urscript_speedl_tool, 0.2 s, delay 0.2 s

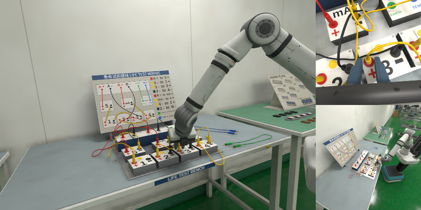R 76 353 805, -8 80 60, 99 -1 15, 23. Base. Camera 421, -1 19 98, 100 7 0

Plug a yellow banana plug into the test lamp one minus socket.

speedl(in_tool([0.023, 0.003, -0.127, 0.00, 0.00, 0.00]), a=5)
rq_move(201)
set_base([0.000, 0.000, 0.00])
